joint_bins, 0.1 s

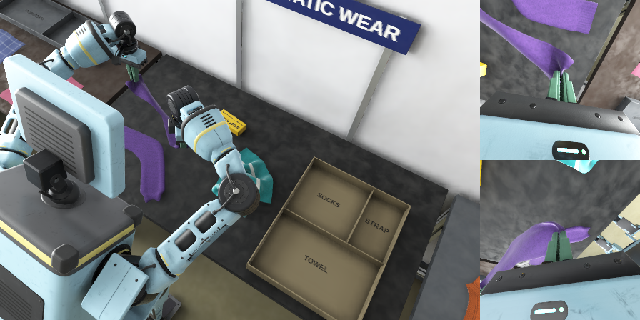R joints 141 24 -89 92 112 -93 120, 501 -65 187, -6 10 -99, -77 -64 -2, 2. L joints 136 27 -87 53 -80 109 -146, 634 258 188, -12 -4 -99, -10 99 -2, 4. Torso joints 311. Base. Camera 31 -583 1184, 44 28 -85, 54 -84 0

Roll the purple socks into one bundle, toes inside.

127 128 128 127 128 128 127 0 128 126 128 125 128 128 127 0 128 116 127 128
